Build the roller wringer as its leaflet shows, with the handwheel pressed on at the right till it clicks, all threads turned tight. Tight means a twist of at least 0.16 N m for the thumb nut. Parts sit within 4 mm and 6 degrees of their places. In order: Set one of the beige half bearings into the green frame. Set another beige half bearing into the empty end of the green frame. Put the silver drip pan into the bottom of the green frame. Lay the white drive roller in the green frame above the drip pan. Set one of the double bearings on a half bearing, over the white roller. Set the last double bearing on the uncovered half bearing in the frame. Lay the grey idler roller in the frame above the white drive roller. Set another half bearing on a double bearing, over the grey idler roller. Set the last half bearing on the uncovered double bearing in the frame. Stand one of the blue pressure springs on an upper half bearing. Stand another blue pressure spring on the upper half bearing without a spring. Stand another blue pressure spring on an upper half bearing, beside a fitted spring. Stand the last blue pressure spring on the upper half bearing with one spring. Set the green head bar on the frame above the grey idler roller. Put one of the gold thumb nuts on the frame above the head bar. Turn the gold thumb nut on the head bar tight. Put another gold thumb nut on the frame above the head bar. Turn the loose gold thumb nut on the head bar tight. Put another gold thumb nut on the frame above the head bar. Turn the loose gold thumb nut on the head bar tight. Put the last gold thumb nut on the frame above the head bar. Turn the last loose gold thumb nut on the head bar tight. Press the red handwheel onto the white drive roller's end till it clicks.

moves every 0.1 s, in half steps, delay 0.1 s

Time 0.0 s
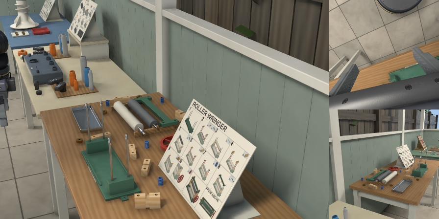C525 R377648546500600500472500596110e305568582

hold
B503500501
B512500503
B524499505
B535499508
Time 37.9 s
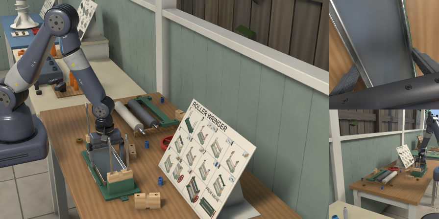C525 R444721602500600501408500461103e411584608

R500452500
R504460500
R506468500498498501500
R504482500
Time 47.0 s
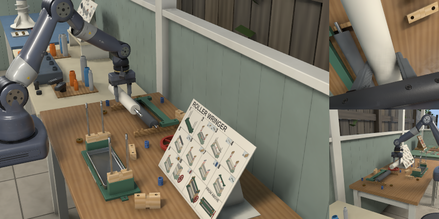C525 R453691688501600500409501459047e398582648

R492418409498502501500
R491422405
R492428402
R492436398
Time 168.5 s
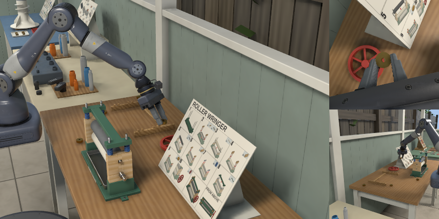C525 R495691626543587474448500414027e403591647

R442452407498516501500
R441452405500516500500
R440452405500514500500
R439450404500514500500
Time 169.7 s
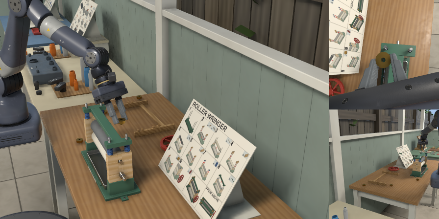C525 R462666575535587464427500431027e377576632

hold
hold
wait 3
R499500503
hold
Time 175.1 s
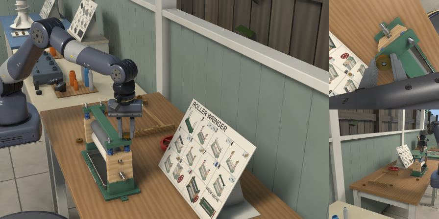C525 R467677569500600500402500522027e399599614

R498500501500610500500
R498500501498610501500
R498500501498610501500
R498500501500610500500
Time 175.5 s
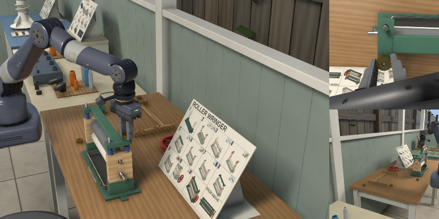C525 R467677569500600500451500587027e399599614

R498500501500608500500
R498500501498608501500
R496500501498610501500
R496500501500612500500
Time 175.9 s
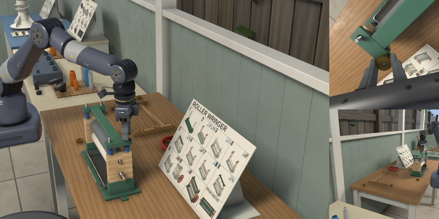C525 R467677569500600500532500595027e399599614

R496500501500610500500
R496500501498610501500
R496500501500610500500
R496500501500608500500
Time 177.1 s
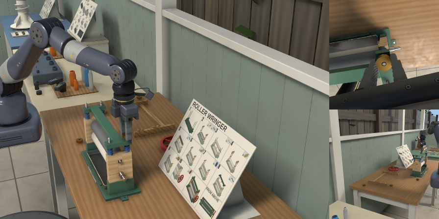C525 R467677569500600500530500405027e399599614

R498502501500610500500
R498502501500602500500
R498502501500564500500
hold
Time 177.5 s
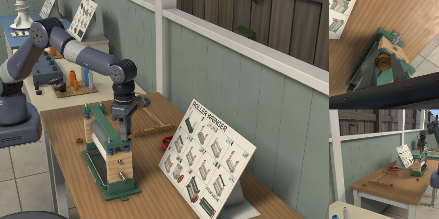C525 R467677569500600500463500407027e399599614

hold
R498502501500500500500
hold
R498502501500500500511
hold
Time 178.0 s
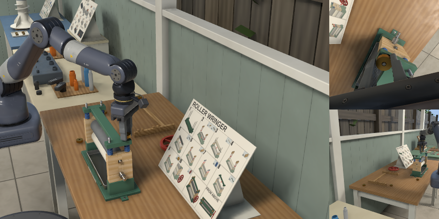C525 R467678569500600500461500408031e399599614

hold
hold
R500496500500492500500
R500496500500452500500
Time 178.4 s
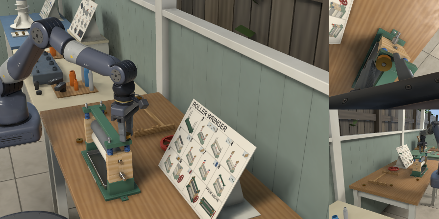C525 R467678569500600500463500407038e399599614

R498498501500410500500
R498498501500392500500
R498498501500388500500
R499500503500390500500
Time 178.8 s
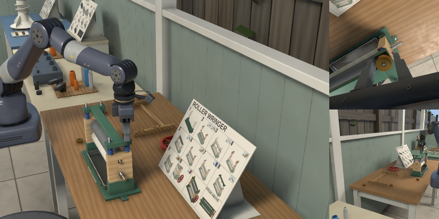C525 R467678569500600500537500407038e399599614

R499498503500390500500
R498498501500388500500
R498498501500390500500
R498498501500390500500
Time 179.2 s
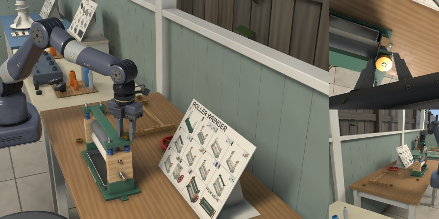C525 R467678569500600500594500465038e399599614

R498498501500388500500
R498498501500388500500
R498498501500390500500
R498498501500390500500
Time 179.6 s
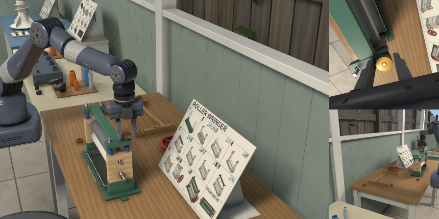C525 R467678569500600500588500548038e399599614

R498500501500390500500
R498500501500390500500
R499498503500388500500
R499498503500388500500
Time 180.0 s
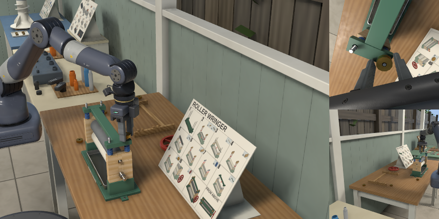C525 R467678569500600500523500597038e399599614

R498498501500388500500
R498498501500390500500
R498498501500388500500
R498498501498388501500
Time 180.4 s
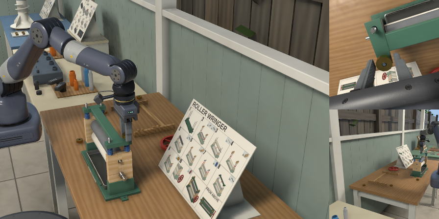C525 R467678569500600501442500581038e399599614

R498498501498390501500
R499498503500388500500
R498498501500388500500
R498498501500390500500
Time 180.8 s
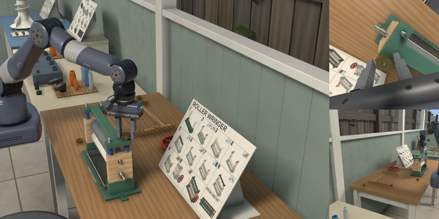C525 R467678569500600500401500511038e399599614

R498498501500396500500
R498500501500436500500
hold
R498498501500498500500
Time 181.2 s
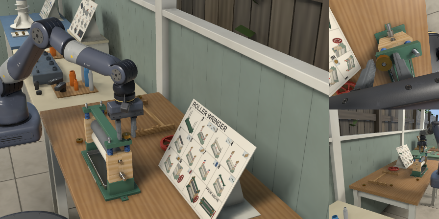C525 R467678569500600500407500462038e399599614

hold
R498498501500500500462
hold
hold
hold
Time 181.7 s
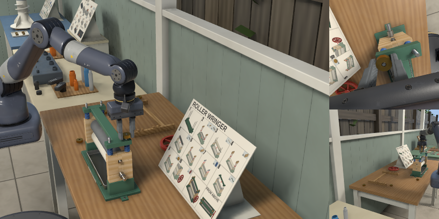C525 R467678569500600500408500462027e399599614

R498498501500508500500
R498498501500546500500
R498500501499588498500
R498500501500606500500
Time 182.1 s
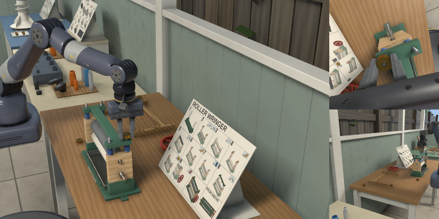C525 R467678569500600500401500485027e399599614

R498500501500612500500
R498500501500612500500
R498500501500610500500
R498500501498610501500
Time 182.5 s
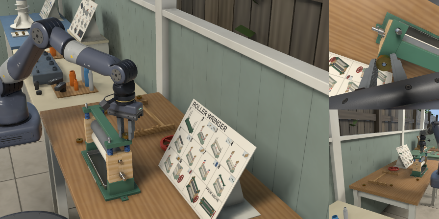C525 R467678569500600500423500564027e399599614

R498500501500612500500
R498500501500612500500
R498500501500610500500
R498500501500610500500
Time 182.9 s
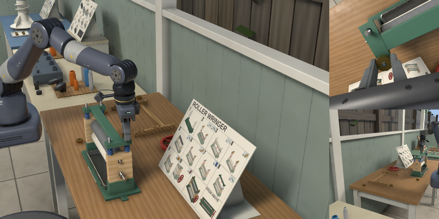C525 R467678569500600500497500600027e399599614

R498500501500612500500
R498500501498612501500
R498500501500610500500
R498500501500612500500
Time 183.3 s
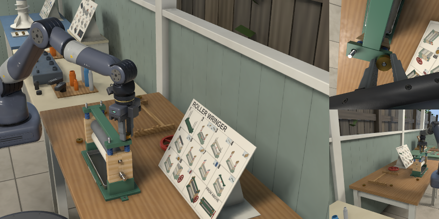C525 R467678569500600500573500569027e399599614

R498500501500612500500
R498500501500612500500
R498500501500610500500
R498500501500612500500
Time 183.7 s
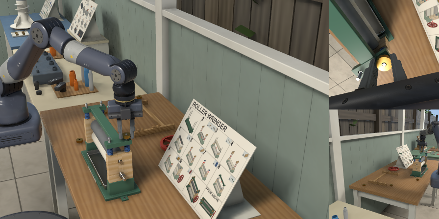C525 R467678569500600500600500491027e399599614

R498500501500612500500
R498500501498610501500
R498500501500610500500
R498500501500610500500
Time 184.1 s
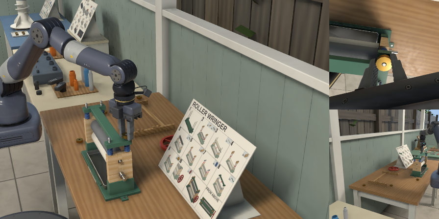C525 R467678569500600500559500419027e399599614

R498500501500612500500
R498500501500610500500
R498500501500604500500
R498500501500562500500
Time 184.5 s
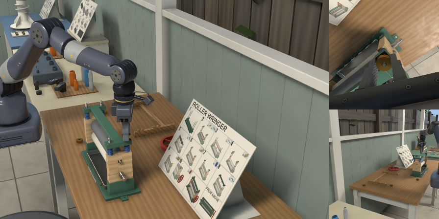C525 R467678569500600500479500402027e399599614

R498500501500522500500
hold
hold
R498500501500500500511
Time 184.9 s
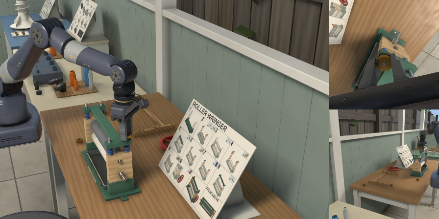C525 R467678569500600500461500408027e399599614

hold
hold
hold
R498498501500492500500
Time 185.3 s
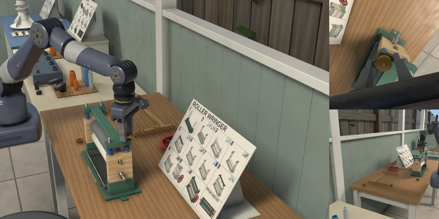C525 R467678569500600500461500408038e399599614

R498498501500452500500
R498498501500410500500
R499498503500392500500
R499498503500390500500
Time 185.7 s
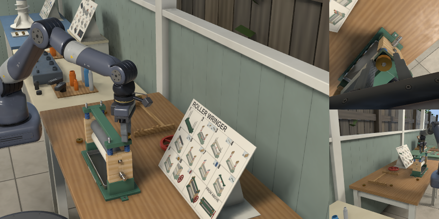C525 R467678569500600500506500400038e399600614

R498498501500388500500
R498498501500388500500
R498498501500388500500
R498498501500390500500
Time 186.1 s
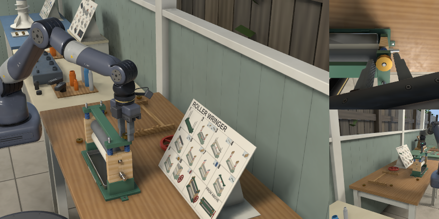C525 R467678569500600500578500438038e399599614

R498498501500388500500
R498498501500390500500
R498498501500390500500
R498498501500390500500
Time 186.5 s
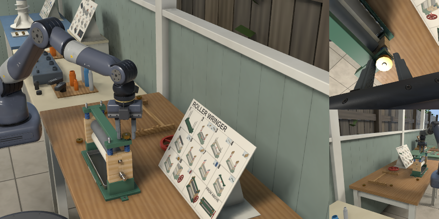C525 R467678569500600500598500519038e399599614

R498498501500392500500
R499498503500390500500
R499500503500390500500
R498500501501388502500
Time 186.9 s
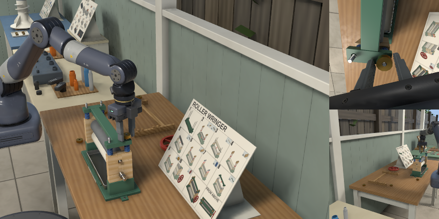C525 R467678569500600500552500586038e399599614

R498498501501390502500
R498498501500388500500
R498498501500390500500
R498498501500388500500
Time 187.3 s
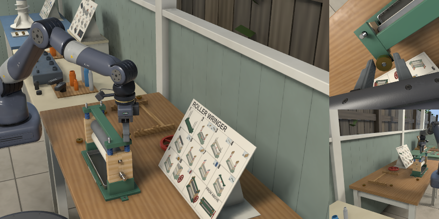C525 R467678569500600500470500596038e399599614

R498498501500388500500
R498498501500390500500
R498498501500390500500
R499498503500390500500
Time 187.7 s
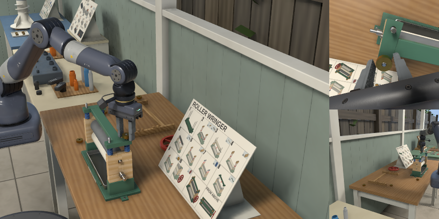C525 R467678569500600500409500542038e399599614

R499498503500388500500
R498500501500396500500
R498500501500436500500
R498498501500478500500
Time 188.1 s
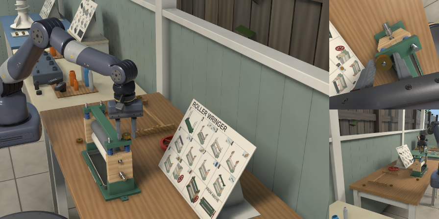C525 R467678569500600500406500466038e399599614

hold
hold
hold
hold
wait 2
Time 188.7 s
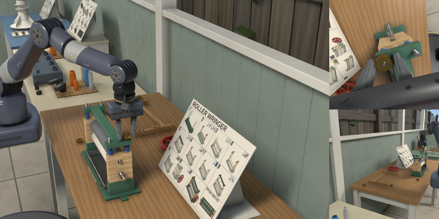C525 R467678569499600500407500462038e399599614

hold
R496498501500500500462
hold
R498498501
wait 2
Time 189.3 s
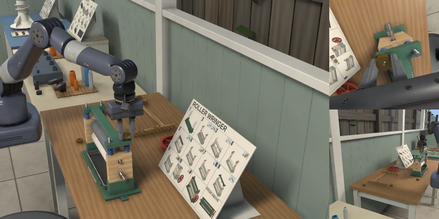C525 R467678569500600500407500462027e399599614

hold
R498498501500524500500
R498498501500570500500
R497498499500600500500
R497498499500608500500
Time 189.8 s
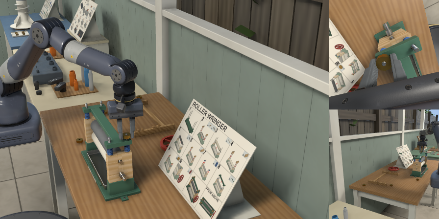C525 R467678569500600500400500496027e399599614

R496498500500612500500
R496500500500610500500
R496500500500610500500
R496500500498612501500
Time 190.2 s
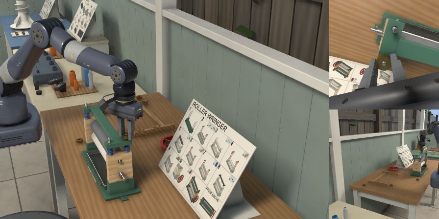C525 R467678569500600501430500571027e399599614

R496500500498612501500
R496500500500610500500
R496500500500612500500
R496500501498610501500
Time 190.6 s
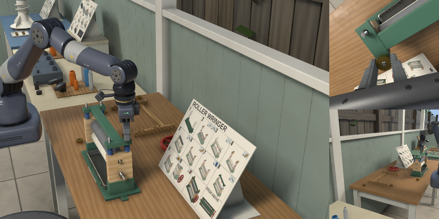C525 R468678569500600500507500600027e399599614

R494500502498612501500
R494500502500612500500
R494500502500612500500
R494500502500612500500
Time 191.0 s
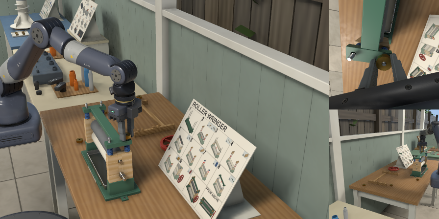C525 R467678569500600500580500560027e399599614

R496500501500610500500
R496500501500610500500
R496500501500610500500
R497500503500612500500
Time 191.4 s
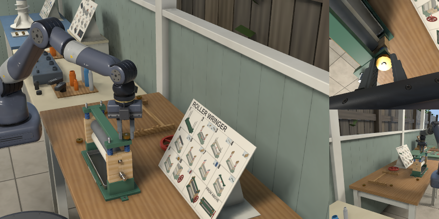C525 R467678569500600500598500480027e399599614

R497500503500612500500
R497500503500612500500
R497500503500608500500
R498500501500612500500
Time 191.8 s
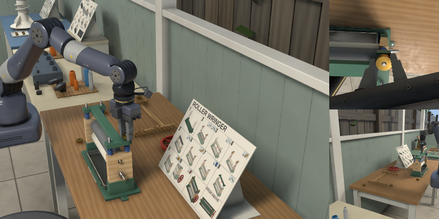C525 R467678569500600500550500413027e399599614

R498500501500612500500
R498500501500612500500
R498500501500584500500
R498500501500542500500
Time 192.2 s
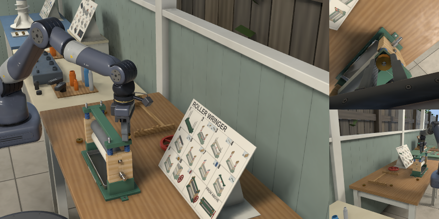C525 R467678569500600500471500404027e399599614

hold
hold
R498500501500500500511
hold
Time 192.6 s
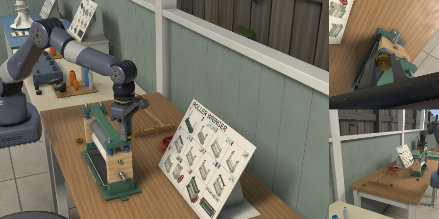C525 R467678569500600500461500408027e399599614

hold
hold
R498498501500492500500
R498498501500452500500
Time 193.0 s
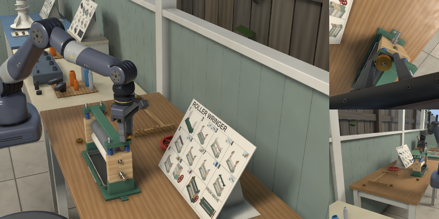C525 R467678569500600500462500407038e399599614

R498498501500410500500
R499498503500392500500
R499498503500388500500
R498498501500386500500
